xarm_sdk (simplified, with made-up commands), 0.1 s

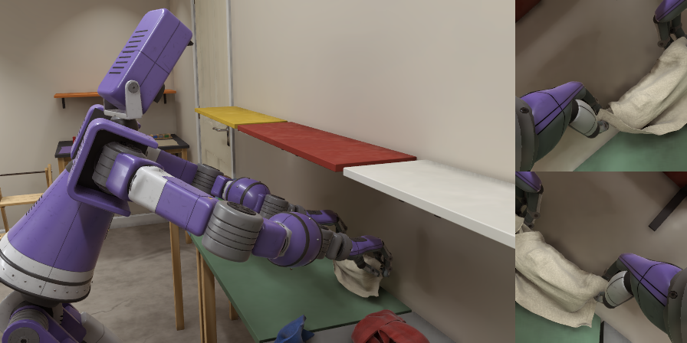R 669 -269 84, 51 0 -86, 85 12 51, 0, tips 16 41 123, 22 56 126, 4 55 125, -13 49 122. L 667 -61 83, 51 0 -86, -85 15 -50, 2, tips 16 -39 123, 21 -57 126, 4 -56 125, -12 -50 122. Base. Camera 17 -1287 605, 31 93 -22, 95 -32 -2
right.set_servo_cartesian([668.8, -268.5, 83.8, 149.5, 3.5, 96.0])
right.set_gripper_position(0)
right.move_thumb(16.5, 41.5, 123.0)
right.move_index(21.8, 56.4, 126.2)
right.move_middle(4.0, 54.7, 125.1)
right.move_ring(-12.6, 49.1, 121.8)
left.set_servo_cartesian([666.7, -61.4, 83.5, -149.7, 4.5, -97.5])
left.set_gripper_position(20)
left.move_thumb(16.4, -39.1, 123.3)
left.move_index(21.2, -56.8, 125.7)
left.move_middle(3.8, -55.9, 125.5)
left.move_ring(-12.3, -50.0, 121.9)
base.move(0.0, 0.0, 0.0)

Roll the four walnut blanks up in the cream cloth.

right.set_servo_cartesian([668.9, -268.4, 83.5, 145.0, 4.0, 95.7])
right.move_thumb(16.8, 53.9, 118.2)
right.move_index(20.5, 44.6, 121.8)
right.move_middle(4.2, 51.4, 122.9)
right.move_ring(-12.6, 49.0, 121.8)
left.set_servo_cartesian([666.6, -62.3, 83.2, -145.2, 5.0, -97.2])
left.set_gripper_position(4)
left.move_thumb(17.2, -52.6, 118.2)
left.move_index(20.3, -45.6, 121.6)
left.move_middle(4.1, -50.6, 123.2)
left.move_ring(-12.3, -50.8, 121.9)
base.move(-0.1, 0.0, 0.0)
